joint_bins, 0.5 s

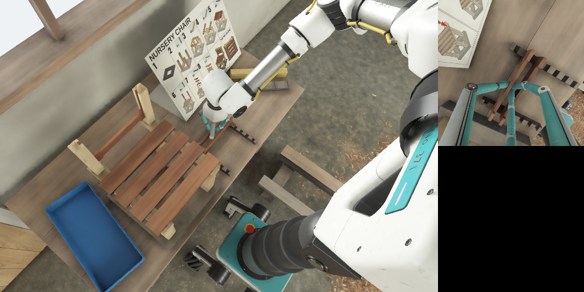R joints 54 43 -110 98 49 -54 -106, 424 -204 3, 0 0 -100, -100 0 0, 3, tips 0 -12 199, 3 4 199, -6 4 198. Torso joints 470. Base. Camera 176 205 966, 18 -36 -92, -79 -60 8

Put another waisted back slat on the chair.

154 148 134 172 144 100 130 24 128 132 126 123 125 125 133 125 125 129 128 128 128
